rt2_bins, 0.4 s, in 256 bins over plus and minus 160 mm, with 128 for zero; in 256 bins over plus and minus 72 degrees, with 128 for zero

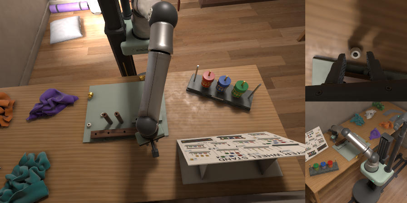R 35 -639 37, 0 0 -100, -95 -30 0, 35. Base. Camera 78 -856 833, -3 47 -88, 100 -6 -6

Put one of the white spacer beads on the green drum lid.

0 129 128 122 128 128 128 174 128 128 128
